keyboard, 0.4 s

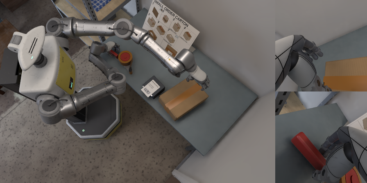R -284 1342 775, 16 98 -12, 50 2 87, 42, tips 14 20 134, 21 78 135, 6 77 135, -11 79 131. L 265 1117 409, 0 100 -2, -87 2 50, 81, tips 11 -2 134, 25 -99 136, 7 -100 135, -11 -100 131. Base. Camera 1374, -7 95 32, 100 7 0

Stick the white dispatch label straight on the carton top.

R> z8 thumb 0 1 -1 index 3 0 0 middle 0 2 0 L> x1
